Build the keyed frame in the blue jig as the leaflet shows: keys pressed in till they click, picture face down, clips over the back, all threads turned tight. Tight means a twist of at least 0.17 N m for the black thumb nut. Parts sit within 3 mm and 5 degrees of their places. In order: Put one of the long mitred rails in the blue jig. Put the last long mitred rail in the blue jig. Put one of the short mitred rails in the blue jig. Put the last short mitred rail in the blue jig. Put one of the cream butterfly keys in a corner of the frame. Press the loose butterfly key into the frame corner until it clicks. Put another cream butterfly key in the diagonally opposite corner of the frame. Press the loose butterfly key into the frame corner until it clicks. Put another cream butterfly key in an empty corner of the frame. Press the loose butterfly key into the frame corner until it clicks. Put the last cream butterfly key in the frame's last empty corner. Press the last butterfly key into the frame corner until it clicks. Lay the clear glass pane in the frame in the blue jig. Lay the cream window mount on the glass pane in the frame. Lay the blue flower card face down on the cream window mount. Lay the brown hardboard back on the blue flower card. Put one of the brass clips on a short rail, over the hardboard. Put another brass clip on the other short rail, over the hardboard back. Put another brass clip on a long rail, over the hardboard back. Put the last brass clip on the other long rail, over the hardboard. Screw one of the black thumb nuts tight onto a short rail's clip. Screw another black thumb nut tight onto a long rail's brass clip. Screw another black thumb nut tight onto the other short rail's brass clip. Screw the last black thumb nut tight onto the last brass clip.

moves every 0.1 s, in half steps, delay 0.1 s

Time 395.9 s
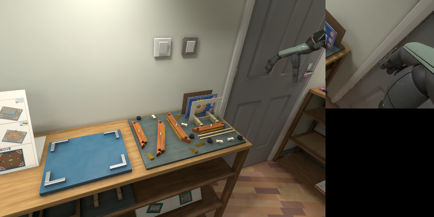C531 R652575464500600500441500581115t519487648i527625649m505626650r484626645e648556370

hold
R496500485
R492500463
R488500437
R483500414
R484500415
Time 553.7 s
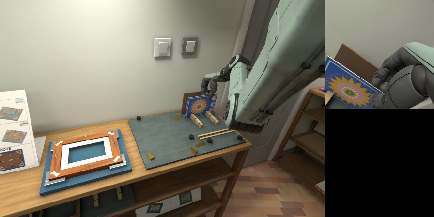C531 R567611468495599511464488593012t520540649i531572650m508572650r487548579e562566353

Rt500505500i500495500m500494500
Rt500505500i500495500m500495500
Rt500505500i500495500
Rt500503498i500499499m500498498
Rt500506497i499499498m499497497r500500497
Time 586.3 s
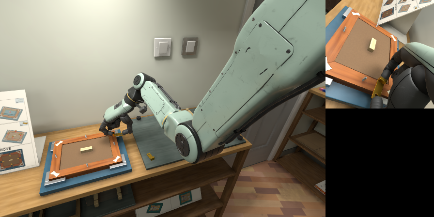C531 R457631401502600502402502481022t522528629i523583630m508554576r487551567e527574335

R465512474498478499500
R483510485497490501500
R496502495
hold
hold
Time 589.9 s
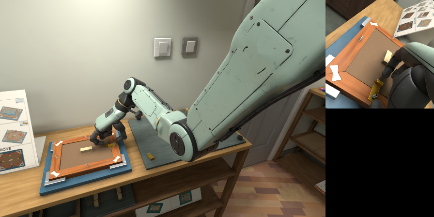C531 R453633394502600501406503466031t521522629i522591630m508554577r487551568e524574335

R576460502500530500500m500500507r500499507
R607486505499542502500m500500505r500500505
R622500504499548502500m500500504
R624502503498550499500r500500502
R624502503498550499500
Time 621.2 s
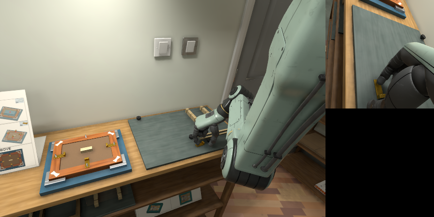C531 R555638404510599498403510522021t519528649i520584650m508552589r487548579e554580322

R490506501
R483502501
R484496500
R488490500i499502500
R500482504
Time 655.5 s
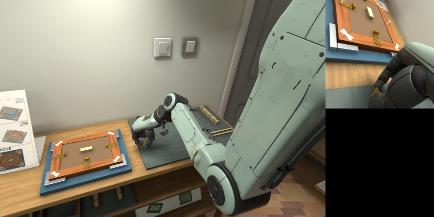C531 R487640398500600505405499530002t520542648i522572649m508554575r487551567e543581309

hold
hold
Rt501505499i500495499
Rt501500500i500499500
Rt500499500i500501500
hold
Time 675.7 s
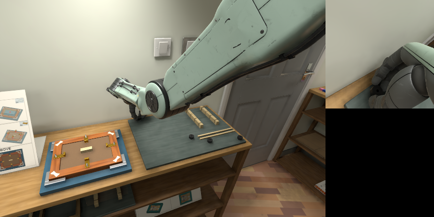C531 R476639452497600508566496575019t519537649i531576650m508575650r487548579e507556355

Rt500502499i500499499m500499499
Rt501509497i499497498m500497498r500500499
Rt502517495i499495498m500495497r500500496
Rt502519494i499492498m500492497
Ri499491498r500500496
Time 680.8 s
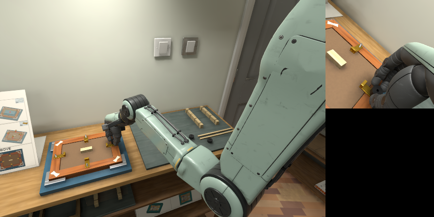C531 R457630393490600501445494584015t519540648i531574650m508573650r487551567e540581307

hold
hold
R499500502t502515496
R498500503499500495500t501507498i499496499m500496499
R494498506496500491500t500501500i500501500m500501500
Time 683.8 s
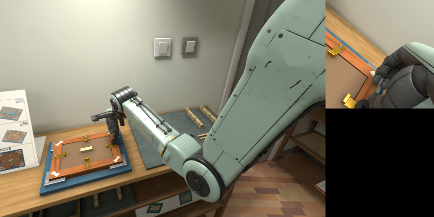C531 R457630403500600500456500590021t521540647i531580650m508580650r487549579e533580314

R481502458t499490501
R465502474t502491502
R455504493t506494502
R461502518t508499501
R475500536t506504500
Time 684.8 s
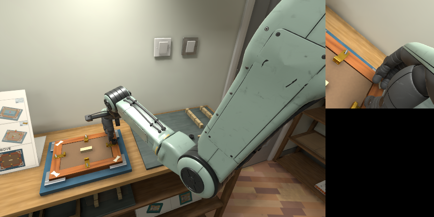C531 R452630403500600500456500590026t526535648i531580650m508580650r487549579e530579317

R528502466t494496501
R504502455t496492501
R481504458t499491502
R465504474t502491502
R458504493t506495501
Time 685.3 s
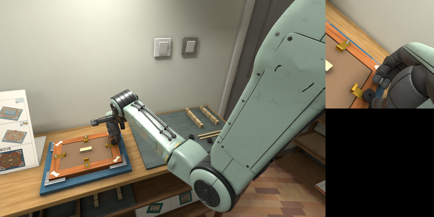C531 R457630396500600501456499590027t513534648i531580650m508580650r487549579e535580311

R462502517t508500500
R474500535t507504500
R496498542t504507500
R518498539t500509499
R538500523t498508499
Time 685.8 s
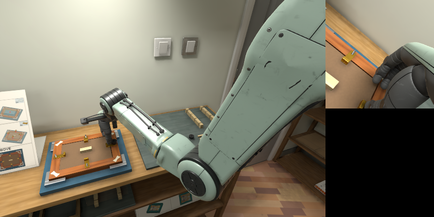C531 R449630400500600500456500590035t524526650i531580650m508580650r487549579e529579316

R546502505t494505499
R541502483t493500500
R528502466t493496500
R504502455t495492501
R484502457t499490502
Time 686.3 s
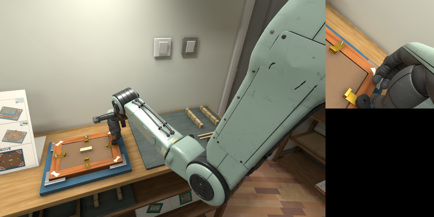C531 R458630401499600500456499590020t518540647i531580650m508580650r487549579e534580313

R484502472t502490502
Rt506493502
Rt506497501
Rt504501500
Rt501503499
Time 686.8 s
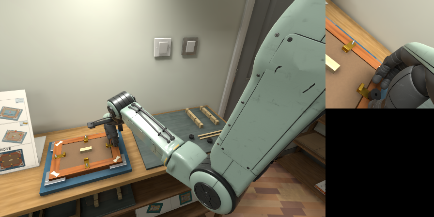C531 R455630395500600500456500590033t518528649i531580650m508580650r487549579e535581310

Rt500504499
hold
R500494500
R498490499t500503500
R479492499
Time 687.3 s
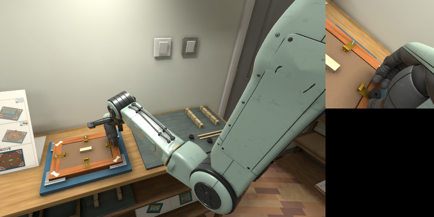C531 R456630395500600500456500590030t520531649i531580650m508580650r487549579e535581310

R462498500
R473506502
R489510507
R493506519t500499500
R491500534
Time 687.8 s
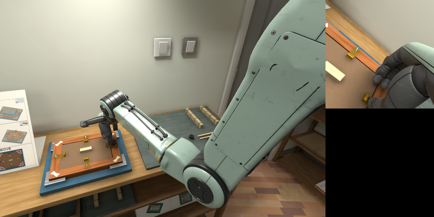C531 R450630395500600500456500590029t520532649i531580650m508580650r487549579e532580313

R501500540t499501500
R519504538
R536504525t496502499
R546500505t494500499
R540500480t494497500
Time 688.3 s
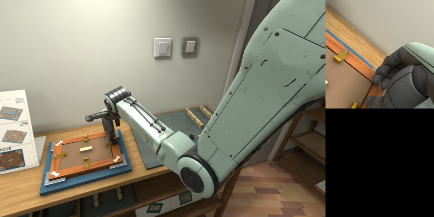C531 R452630404500600500456500590026t523535648i531580650m508580650r487549579e530579317

R527502463t495495501
R500502458t499495501
R483502462t501495501
R484500476t503496501
Rt505498501
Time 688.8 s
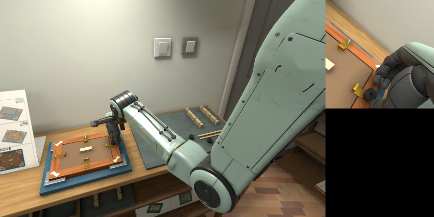C531 R457630396500600500456500590029t514531648i531580650m508580650r487549579e535580311

Rt504500500
Rt502502500
hold
Rt500502500
Rt500502500
R500494500
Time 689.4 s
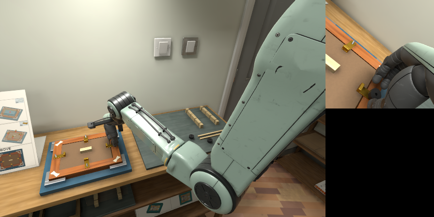C531 R456630395500600500456500590030t519530649i531580650m508580650r487549579e535581310

R503490502t500503499
R516494517
R524500529
R514506523
R498510508
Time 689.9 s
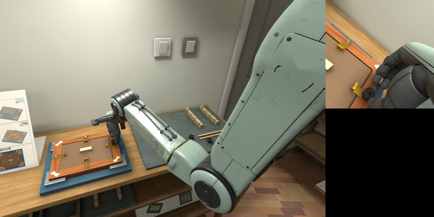C531 R458629398500600500456500590028t519533648i531580650m508580650r487549579e535580311

R483506485t500499500
R478502470
R484502476t503499501
Rt504501501
R497500498t504502500
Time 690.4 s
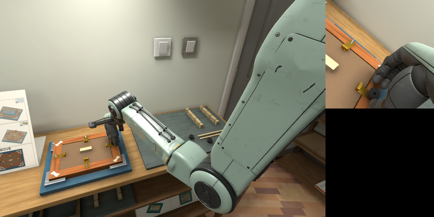C531 R456630395500600500456500590030t518530649i531580650m508580650r487549579e535580311

R500500500t503502500
hold
Rt501502500
Rt499502500i500499500m500498500
R501500494t499501500i500496500m500495500
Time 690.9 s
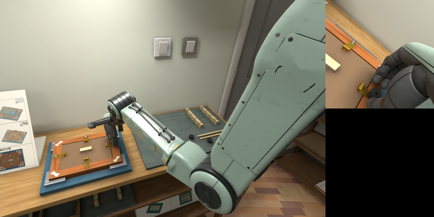C531 R456630395500600500456500590030t521531649i531580650m508580650r487549579e535581310

R504500490
R504502493i500496500m500495500
Ri500496500m500495500
Ri500496500m500499500
Ri500496500m500501499
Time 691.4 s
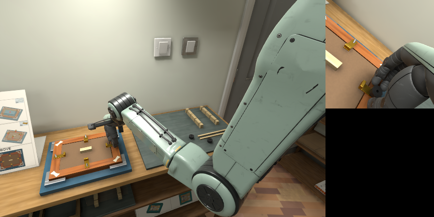C531 R456631393500600500456500590023t520532649i531575650m508574650r487549579e536581309

Ri500495500
R500500500500504500500t499505499i499499500m500498500
R500500500500524500500t500513497i499496498m500493498r500500498
R500500500500546500500t502522493i498492496m499489496r500500496
R500500500500560500500t503523492i498489496m499488495
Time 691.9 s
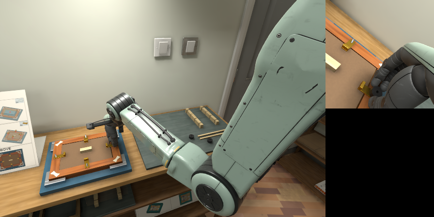C531 R456631394500600500467500595016t519537648i531571650m508573649r487549578e534580310

R500500500500564500500t503525492i498488496m499487495r500500497
R500498500500564500500t503523492r500500497
R500498500498564499500t503524492r500500497
R497500501498564499500m499487494r500501497
R497500501500564500500r500501497
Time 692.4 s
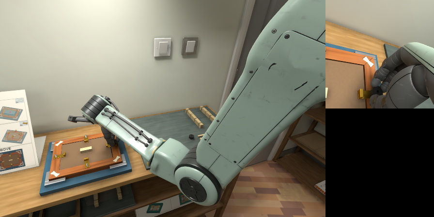C531 R456631393499600500521500598013t519538648i531570649m508572649r487549573e525578314

R500498500500566500500
R500498500498566499500t505524491r500501497
R499500502498564499500
R500498500498562499500
R500498500498542499500i497488495r500501499
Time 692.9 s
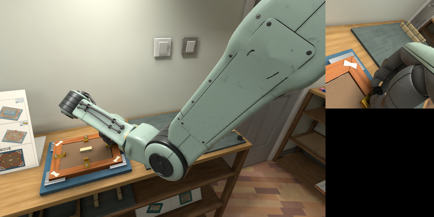C531 R456631394500600500574500567013t518539648i531570649m507572649r487551569e509572323

R500498500498516499500t504522493i497488496m500488495r500501499
Rt504515495i498492497m500491496
Rt504517495i498491497
Rt504521493i498489496m500489495
R500498500500512500500t504524491i498487495m500487494
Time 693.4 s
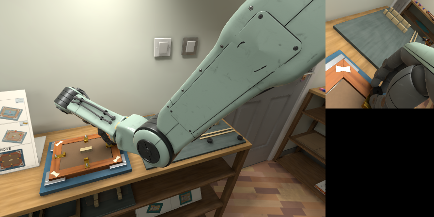C531 R456631394500600500585500552014t519538648i531571650m507572649r487552568e504568327

R500500500500526500500
R500500500500534500500t504523492i497488495m500488494
R500498500500534500500t504516495i497492497m500491496
R500498500500522500500
hold
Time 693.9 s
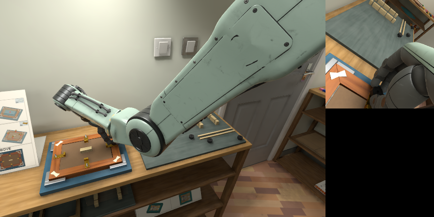C531 R456631394500600500595500532013t518539648i531570649m508572649r487552568e499564332

R500498500499502502500t505518495m499490496
Rt505521493i498490496m499489495
Rt504519494i498491497m499490496
Rt502508498i499496499m500496498
Rt500499500i500501500m501500500
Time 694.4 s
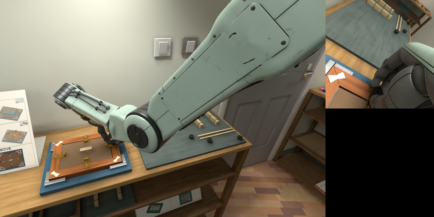C531 R456631394500600500596500528014t518538648i530571649m507572650r487552568e498563333

Rm501501500
Rt500499500i500501500
Rm500501500
Rt500498500i500502500m500502500
Rt501495500i500507500m500507500r500499502
Rt501493500i500508500m500508500r500498506
Rt502493501m500505500r500499506
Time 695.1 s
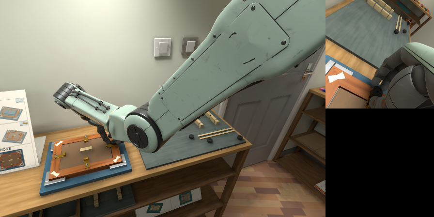C531 R456631394500600500596500528021t518535648i531575650m508577650r487551568e498563333

Rt501493501i500502500m500501500r500499507
R498492499500492500500t501493501m500499500r500499506
R498482499500480500500t501493501r500499505
R498486499500462500500t500496501
R501494498500446500500t500503500
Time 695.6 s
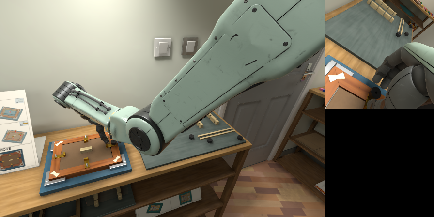C531 R456629394500600500594500535034t520528648i531581650m508581650r487549578e500565331

R503498499500436500500t500505500
R503500499501434498500
R500500500502434501500
R500500500502434501500
R500500500502434501500
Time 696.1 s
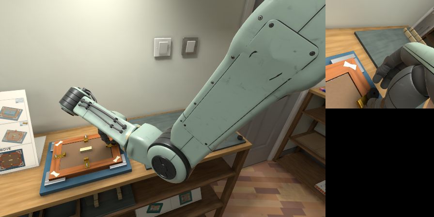C531 R456628394500600499554500584030t520532649i531581650m508581650r487549579e517576319

R501500498500434500500
R501500498500434500500
R502502501501434503500
R502502501501434503500
R502500501499436502500
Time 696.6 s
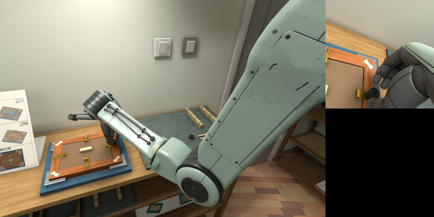C531 R456628393501600500500500600030t520532649i531581650m508581650r487549579e529579312

R500500500499440502500
R500500500501442503500
R500504500502446501500
R502508501500454500500
R502508501500468500500
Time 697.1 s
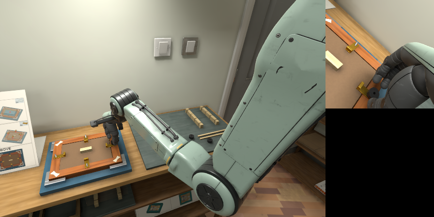C531 R456628393500600500445500584030t520532649i531581650m508581650r487549579e536581310

R499504502499486502500
hold
R500500500
hold
R500502500t499503500i500498500m500497500
R500506500t499504500i500496500m500495500
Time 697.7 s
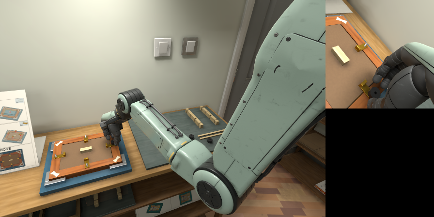C531 R456629393500600500434500575030t520532649i531581650m508581650r487549579e537581310

R500508500t500505500i500496500m500495500
R500508500t500504500i500496500m500495500
R500506500t500499500i500496500m500495500
Rt500499500i500496500m500495500
Ri500496500m500500499
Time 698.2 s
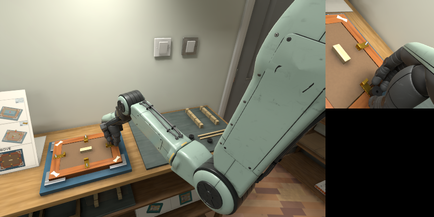C531 R456630393500600500434500575020t519536649i531575650m508574650r487549579e537581310

Ri500495500m500501500
R501502498500510500500t500505499i500499500m500497499
R501500498500532500500t501515496i499495498m499492498r500500498
R501500498500550500500t503524492i498491496m499488495r500500496
R500500500501556498500t504528490i498488495m499486493
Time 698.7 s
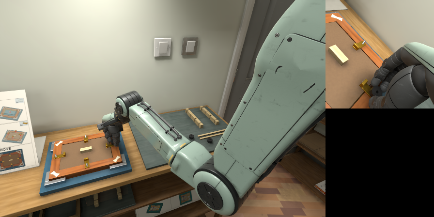C531 R456631393499600500443500582017t519536648i531572650m508572650r487549579e537581310

R500500500501558498500t504523492i498490496m499487494r500500497
R499500502500562500500t504518495i498493498m499489496r500500497
R500498500500560500500t506517495m499488495r500500497
R501498503500540500500t507519495i498493498m500488495r500501497
Rt507517495m500489495r500501497
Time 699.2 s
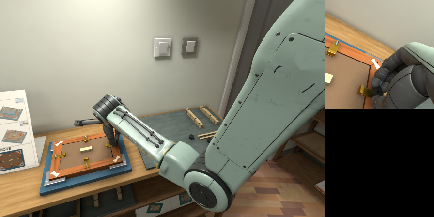C531 R456631393500600500495500600014t516538648i531570649m507572650r487549573e531580311

Rt508519494m500489495r500501497
Rt508522493i498492497m499487494r500501497
R498498499500502500500t508526491i498490496m499485493
R498500499500520500500t508526491r500501498
R500500500500540500500
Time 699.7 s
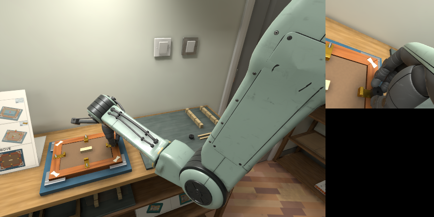C531 R456631394500600500501500600014t516538648i531570649m507572650r487551569e529580312

R500498500500550500500t509526491
R500498500498548499500
R500498500498532499500
hold
hold
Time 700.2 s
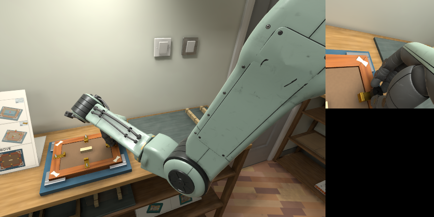C531 R456631394500600500538500593013t516539648i531570649m507571650r487551567e521577317

R501498498500522500500
R500500500500542500500
R500500500500550500500t510525491i497489496
R500498500500548500500
R500498500498530499500
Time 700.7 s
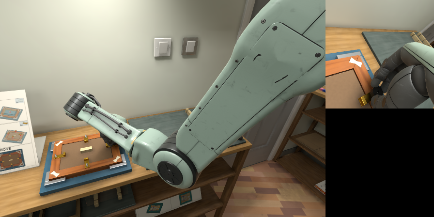C531 R456631394499600500560500580013t516539648i531570649m507572650r487551567e514574320

hold
Rt512525491
hold
R501498498500504500500
R501500498500518500500
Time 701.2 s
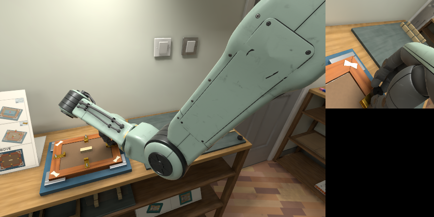C531 R456631394500600500570500572013t517539648i530570649m507572650r487551567e510572323

R500500500500534500500
R500500500500540500500
R500498500500538500500
R500498500500524500500
Rt512525491m500484492
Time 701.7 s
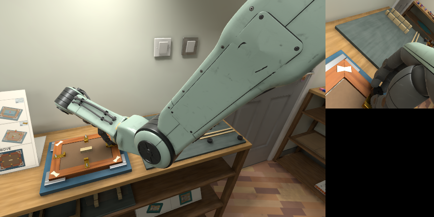C531 R456631394500600500587500549013t517539648i530569649m507572650r487551567e503568328

hold
hold
Rt506513496i499495498m499491496
Rt499500500i500499500m499500500
Ri500501500
Rt501499500m500500499
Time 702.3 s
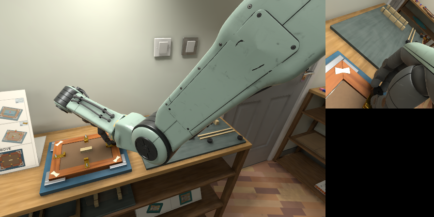C531 R456631394500600500588500548014t516538648i531570649m507573650r487551567e503568328

Ri499501500m500500499
Rt502499500i500501500m500501500
Rt501495500i500506500m500505500r500500501
Rt503493500i500509500m501507500r500498506
Rt504492501i500509500m501505500r500499506
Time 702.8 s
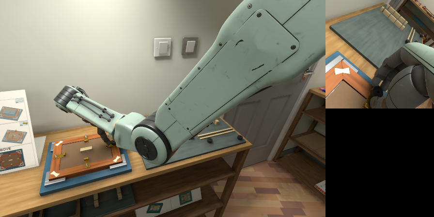C531 R456631394500600500588500547024t517535647i531576649m507579650r487551569e503567328

Ri500504501m501501500r500499507
R498490499t503493502r500499506
R498468499t503493502i500499500r500499505
R516458505500492500500t501497501r500499503
R549462511500478500500t499503500
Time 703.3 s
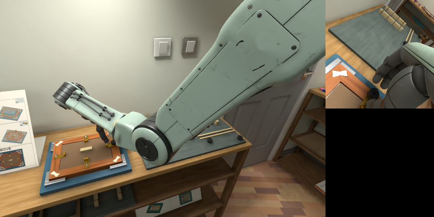C531 R456626394499600500588500548033t521528649i531580650m508580650r487549578e503568328

R578472515500466500500r500500501
R596486519500458500500t499503499
R609496522501452498500
R615502523501448498500
R617502523501446498500
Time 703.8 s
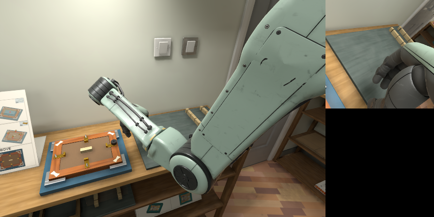C531 R480621399499600499564501577029t520532648i531580650m508580650r487549580e524578318

R613500522503450499500
R605500520503454499500
R596500519503458499500
R586500517503462499500
R579500516501464498500
